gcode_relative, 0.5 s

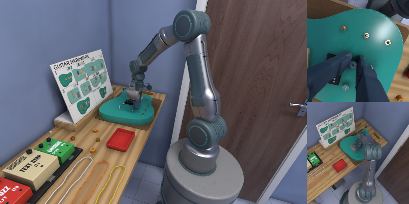R 441 -214 62, 0 1 -100, -10 100 1, 16. Base. Camera 85 601 575, 26 -84 -47, -94 -34 9

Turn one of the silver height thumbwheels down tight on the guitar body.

G91 G1 X18.9 Y7.0 Z0.2
